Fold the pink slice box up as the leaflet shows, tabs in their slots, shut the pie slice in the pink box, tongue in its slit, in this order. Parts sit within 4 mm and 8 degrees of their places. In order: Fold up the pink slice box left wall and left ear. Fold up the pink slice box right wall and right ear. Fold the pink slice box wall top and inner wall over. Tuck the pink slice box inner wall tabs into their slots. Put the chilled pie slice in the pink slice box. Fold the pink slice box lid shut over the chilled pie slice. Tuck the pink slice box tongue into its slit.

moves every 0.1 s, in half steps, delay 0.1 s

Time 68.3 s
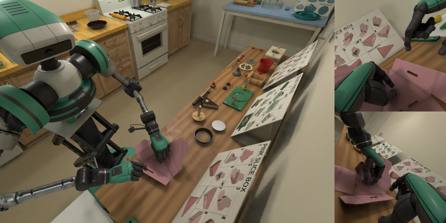C547 R466680326552584513580447528039t515507624i515578625m506543575r491540566l479539560e342643287 L488693349504593463442533574000t515462624i516443625m506456574r490460566l478461559e440670462

Rt500512500i500488500
Rt500510500i500489500
Rt500509500i501488500
Rt500510500i501490500
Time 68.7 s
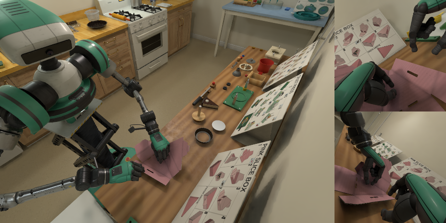C547 R466680326552584513580447528018t515521624i515563625m506543575r491540566l479539560e342643287 L488693349504593463441533574000t515462624i516443625m506456574r490460566l478461559e440670462

Rt500510500i500495500
Rt500511500i500497500
Rt500504500
Rt501507498i502489497m500500498r500500499l500500499
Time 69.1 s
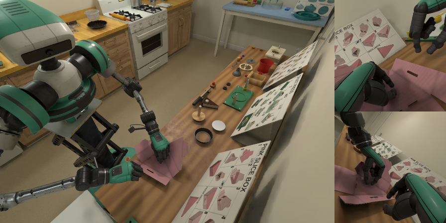C547 R466680326552584513580447528004t515532625i516557626m506543575r491540566l479539560e342643287 L488693349504593463441533574000t515462624i516443625m506456574r490460566l478461559e440670462

Rt500502500i500499500m500500499r499500500l500499500
Rt500503499i500498499
Rt501511496i501492496m500500498r500501498l500500498
R501502502498498501500t500502501i500503501m500500501r500501500l500501500
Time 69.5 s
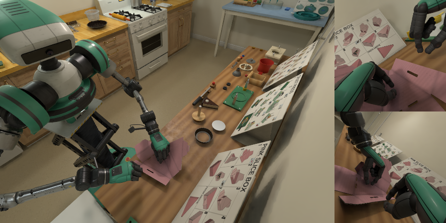C547 R466680326552584513580447528000t515538623i517551623m506543573r490540566l479539559e342643287 L488693349504593463441533574000t515462624i516443625m506456574r490460566l478461559e440670462

R497518499494488502500t500504499i500498499m500501500r500500499l500500499
R495538491491478505500t501511496i502490496m500500497r500500497l500500498
R496546482491482503500t500498501i499504501m500500501r500500501l500500501
R498544484492490501500i499506502r500500502 Lt498521503
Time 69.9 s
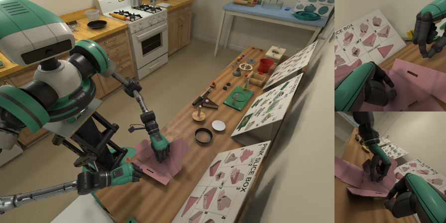C547 R465686325549586514577450540000t515540623i517552624m506544572r490540564l478539558e347634283 L488693349504593463441533574000t515463624i516443625m506456574r490460566l478461559e440670462

R504536499494496500500
R512522509493502498500e509524507
R516510515e509526507
R517502517e508528510
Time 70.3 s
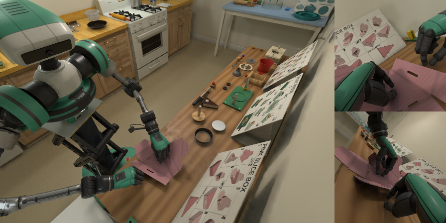C547 R467692326549586511576451542000t515537624i516557625m506544574r490540566l478539560e349638284 L488693349504593463442532574000t515463624i516443625m506456574r490460566l478461559e440670462

R516498520502502493500e502530512
R514494522503502486500e497532516
R513490525505500483500e493534517 Lt498520503
R513486523504500482500i499505501e492534518
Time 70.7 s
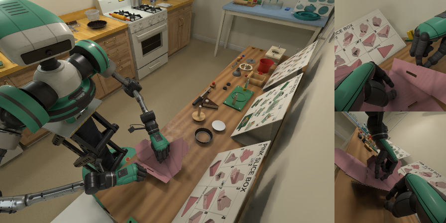C547 R469690330556582512572444540000t515537624i516554625m506544574r490540566l478539560e349644286 L488693349504593463442532574000t514464624i516443625m506456574r490460566l478461559e440670462

R512486521505502485500e486544526 Lt499519503
R513486523509508490500i499504501e484560540 Lt499518503
R515486524511512496500i499504501e485570552
R516490526511514500500e490574561
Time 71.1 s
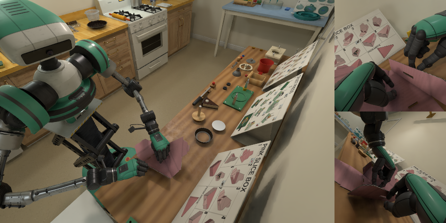C547 R472687335563576514570437533000t515537624i516556625m506544574r490540566l478539560e346655294 L488693349504593463441532574000t515464624i516443625m506456574r490460566l478461559e440670462

R516492528511514502500e494572568
R516496528511514502500e498570571 Lt499517503
R517504530511516502500e502566578
R518510532511516502500e507560578
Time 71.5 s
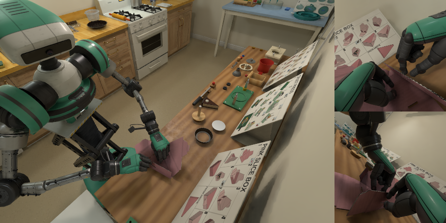C547 R475686340563576514574436520000t515537624i516557625m506544575r490540566l478539560e346670308 L488693349504593463441532574000t515463624i516443625m506456574r490460566l478461559e440670462

R513506523i500503502e505536556 Lt500517504
R506504511e502514525
Ri500502501e502502506 Lt500517503
R503502501i500501500
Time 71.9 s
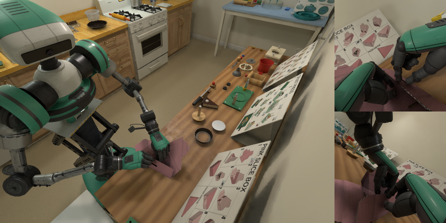C547 R476687343563576513575435515000t515537624i516559627m506544575r490540566l478539560e346674316 L488693349504593463441532574000t515463625i516443625m506456574r490460566l478461559e440670462

R502500499500502500500i500500499
R491496486500510500500i500499499
R477494470500516500500
R463500467501514502500i500499499 Lt499516503
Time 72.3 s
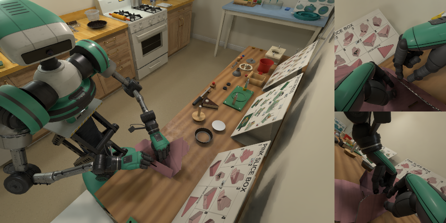C547 R474686340564576509575435510000t515537624i516559626m506544575r490540566l478539560e342675320 L488693349504593463441532574000t516463624i516443625m506456574r490460566l478461559e440670462

R454510472i500499500
R445520483504506501500i500499500
R443526495508508499500
R446520511510514499500
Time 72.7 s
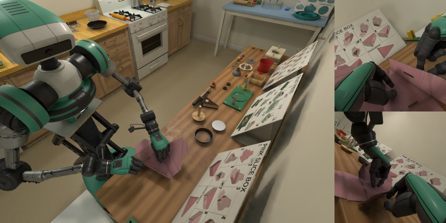C547 R462689336564576508576435504000t515537624i516558626m506544575r490540566l478539560e329672322 L488693349504593463441532574000t515463625i516443625m506456574r490460566l478461559e440670462

R450512522509520497500
R452506526509524497500 Lt499517502
R456504524510524499500
R480502520506516500500 Lt499517502
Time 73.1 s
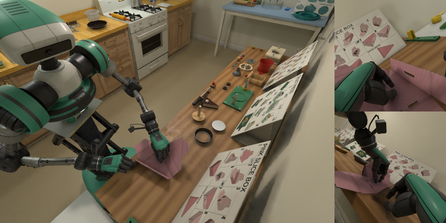C547 R451691341567574503574434487000t515537624i516557626m506544575r490540566l478539560e317672346 L488693349504593463441532574000t515462624i516443625m506456574r490460566l478461559e440670462

R505500520502506499500
R520494527
R524488536
R524490536496494499500 Lt499516503
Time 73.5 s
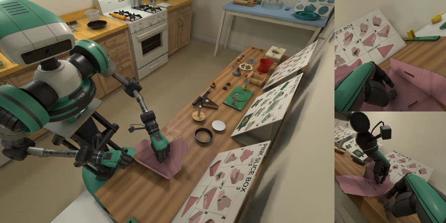C547 R454690347567574502573434484000t515537624i516557626m506544575r490540566l478539560e320674356 L488693349504593463441532574000t515463624i516443625m506456574r490460566l478461559e440670462

R523496530489486500500
R524498519485486501500
R526496512485490501500
R527494505489498500500
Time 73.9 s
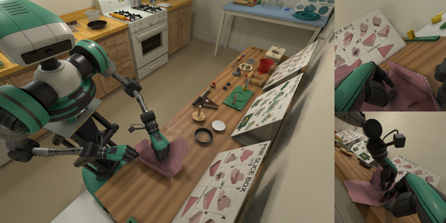C547 R458689352567574500574433497000t515537624i516557625m506544575r490540566l478539560e325677352 L488693349504593463441532574000t515463623i516443625m506456574r490460566l478461559e440670462

R528492496496504501500 Lt500515503
R527486492501508504500e532514518
R528482488501510508500e536514513
R534480483501510515500e551518501 Lt499515504
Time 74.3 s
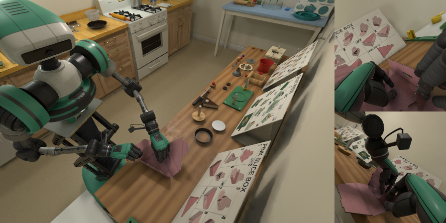C547 R464686350565576496576435494000t515537624i516556625m506544575r490540566l478539560e332680355 L488693349504593463441532574000t515463623i516443625m506456574r490460566l478461559e440670462

R540482481500508519500e565520485
R534492475502508518500e561518474
R523502470502510516500e544512467
R513504476e524506477
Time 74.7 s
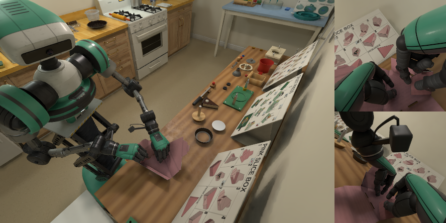C547 R470684345554584493583446488000t516537625i516557626m506544575r490540566l478539560e344683350 L488693349504593463441532574000t515462625i516443625m506456574r490460566l478461559e440670462

R505500490501502504500e509500490
Rt499500500e501500497 Lt499516502
hold
R502502499
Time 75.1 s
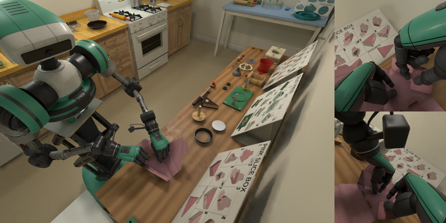C547 R470684344553585493584447487000t515537624i516557626m506544575r490540566l478539560e345684349 L488693349504593463441532574000t515462624i516443625m506456574r490460566l478461559e440670462

R503500501
R498490513e499500498
R495476527e500500489 Lt499516503
R497458522e512500468
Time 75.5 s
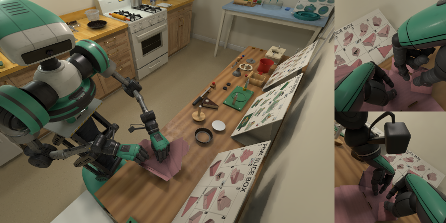C547 R470682347553585493584447487000t515537625i516557626m506544575r490540566l478539560e345683348 L488693349504593463441532574000t515462624i516443625m506456574r490460566l478461559e440670462

R504448505498498501500e529498443 L498516501
R518460491498488505500e545494424 L498494501
R531484485498476511500e555490417 L498464501
R536494483498470513500e559482415 L493432505
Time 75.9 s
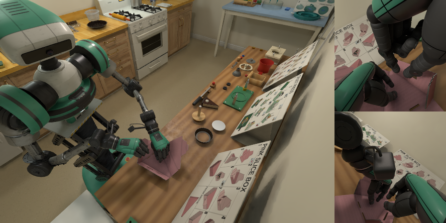C547 R473674347550587496586450495000t515537625i516557626m506544575r490540566l478539560e354682334 L487690349503593464441531575011t514475627i516443625m506456574r490460566l478461559e441669462

R536494483499470515500e557474422 L481414513t501494499
R536494483498468513500e558470430 L460432531496504495500t501488498
R536496483498468513500e557468439 L440462551493508487500t501488498
R537504485497468514500 L430480561493510486500
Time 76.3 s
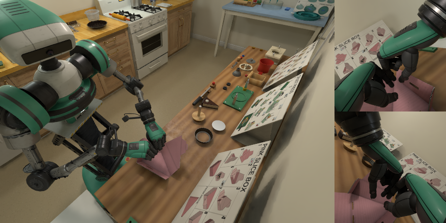C547 R481674344540591505590459516000t515537625i516557625m506544575r490540566l478539560e366677319 L480677355507592461445536575002t515467625i516443625m506456574r490460566l478461559e440669469

R535510485497470514500 L429482564492512484500
R533516486498470513500 L434504564490512484500
R534518488498468513500 L438526565491512486500
R534518488498468513500 L439538566493512486500
